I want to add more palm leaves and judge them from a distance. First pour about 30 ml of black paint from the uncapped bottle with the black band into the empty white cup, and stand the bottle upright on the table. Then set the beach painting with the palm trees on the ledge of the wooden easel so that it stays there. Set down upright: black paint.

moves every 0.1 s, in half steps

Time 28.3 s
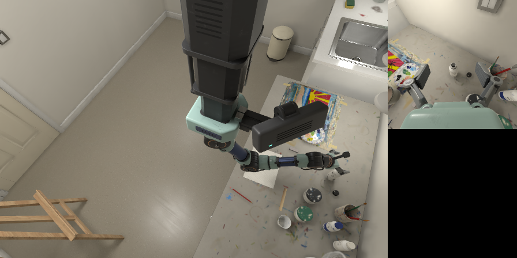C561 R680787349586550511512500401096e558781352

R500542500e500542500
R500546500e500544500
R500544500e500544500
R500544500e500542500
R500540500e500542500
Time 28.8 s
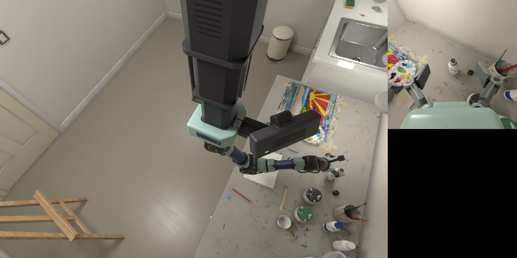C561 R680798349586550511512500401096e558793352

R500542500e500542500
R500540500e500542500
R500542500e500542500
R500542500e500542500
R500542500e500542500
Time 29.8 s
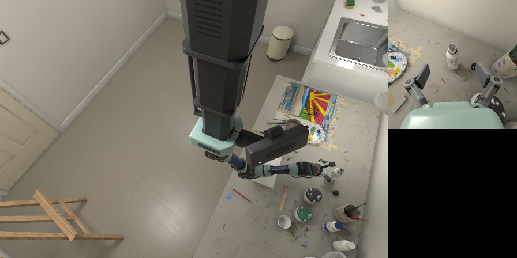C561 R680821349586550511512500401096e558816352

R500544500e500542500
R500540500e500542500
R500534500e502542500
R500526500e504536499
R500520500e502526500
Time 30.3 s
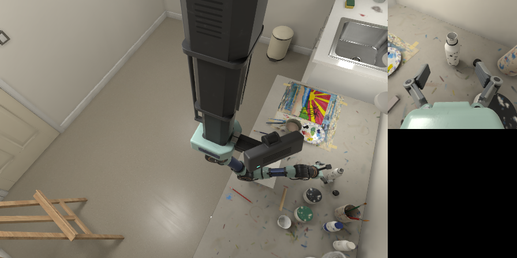C561 R680830349586550511512500401096e558826352

hold
R500502500
hold
hold
hold
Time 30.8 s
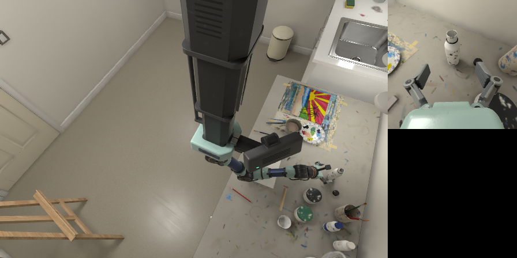C561 R680831349586550511512500401096e558828352

R514510501
R530522504
R547532507
R556538507
R556536507
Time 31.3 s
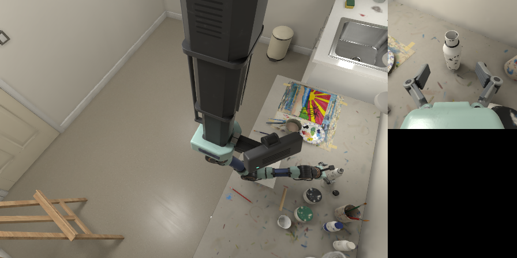C561 R689837350586550511512500401096e565824352

R549532508
R544528507
R542526506
R538520503
R528516503
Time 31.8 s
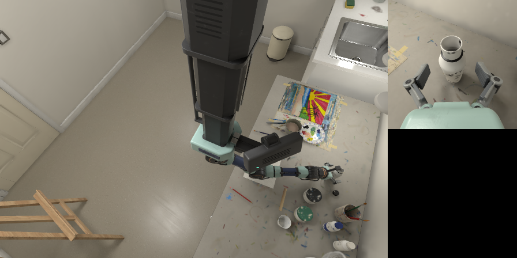C561 R701845352586550511512500401096e575815352

R514510503
hold
R500502500
hold
hold
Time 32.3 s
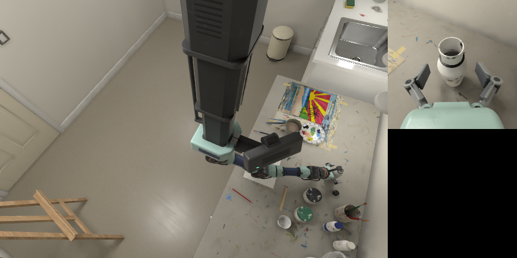C561 R703846352586550511512500401096e577813352

R500500500500500500460
R500500500500500500460
R500500500500500500460
R500500500500500500460
R500500500500500500467
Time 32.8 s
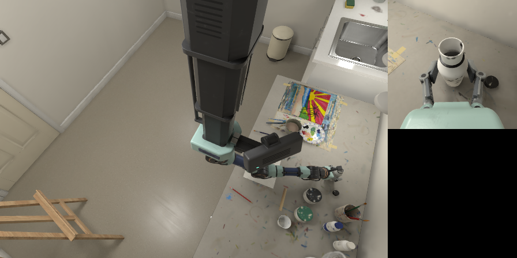C561 R703846352586550511512500401054e577813352

hold
hold
R500500500500500500492
hold
hold
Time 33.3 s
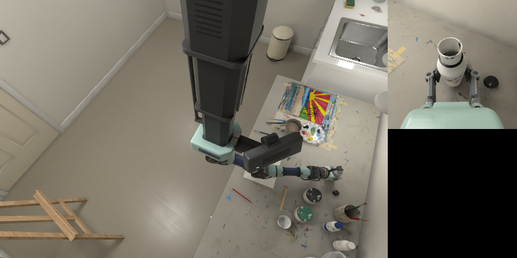C561 R703846352586550511512500401046e577813352

R500482500500500500504
R496464497
R479448482500502500500
R458440465500506500500
R438438451500508500500
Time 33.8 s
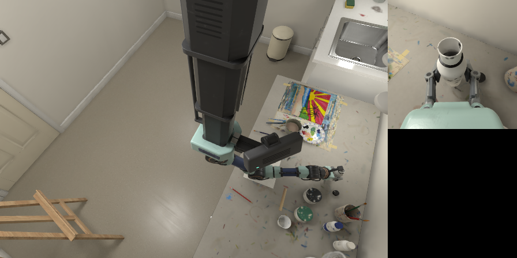C561 R697835347586550508509500400046e573817351

R433440446500508498500
R428444441500510498500
R427454439498510500500
R423466436498512500500
R419476433496514501500
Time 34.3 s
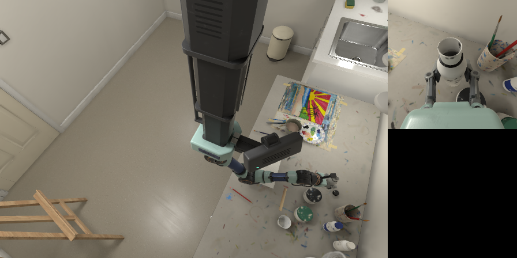C561 R677823331587550500500499400046e560826347

R416484432496514501500
R416486432496514501500
R416490430496514501500
R414490430494516501500
R416492430494516501500
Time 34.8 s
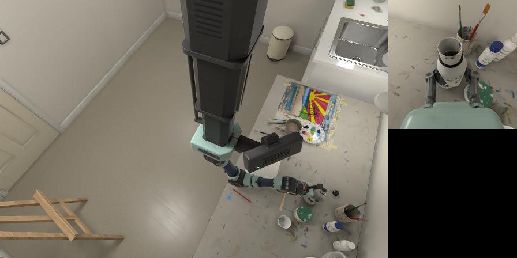C561 R656820315586550488489495401046e547832345

R416492430491516502500
R418496431489516504500
R417500433487516506500
R414502430482516509500
R414504430480516510500
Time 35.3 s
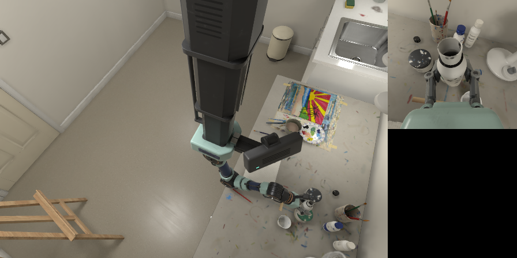C561 R631819296580551468474482405046e535836345

R414506430480516510500
R414506430480518510500
R414506430479516512500
R416510430477514514500
R430518439472508517500
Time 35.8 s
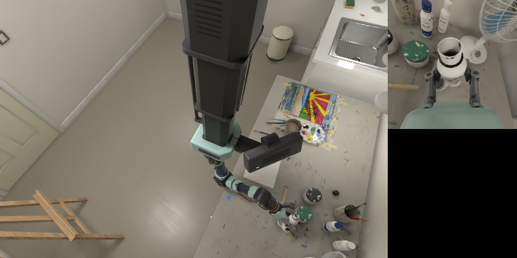C561 R609821278569551449466461414046e525838348

R448526451470500519500
R470530466471490521500
R486534477473484521500
R497534485473482521500
R498534487473482521500
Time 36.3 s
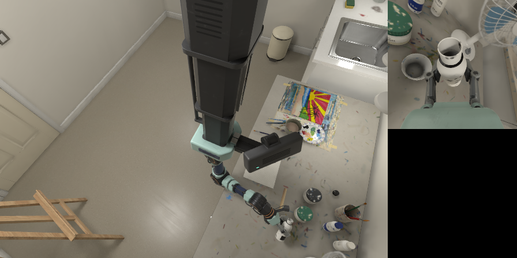C561 R604830271566550444485436425046e520839351

R498532489478484520500
R498528489480484517500
R499518494485488513500
R499512496490492508500
R500506498495496503500
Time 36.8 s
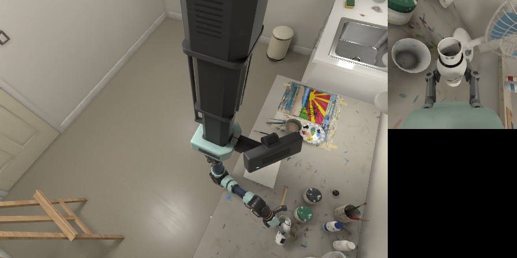C561 R603835269566550444501425434046e519839352

hold
hold
hold
hold
hold
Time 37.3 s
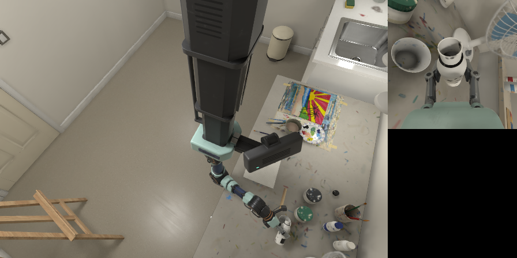C561 R603836269566550444501425434046e519839352

hold
hold
hold
R502502498495498503500
R503504496490494508500
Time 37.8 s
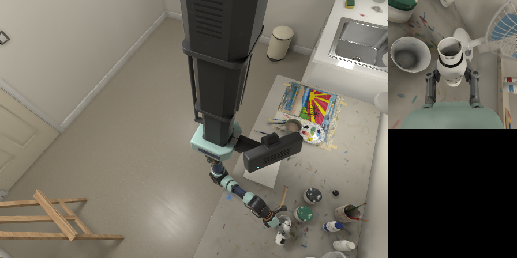C561 R604836268566550444503423436046e519839352

R505508495487490512500
R505510495483488513500
R507512493480486517500
R507514493478486518500
R508512491478484518500
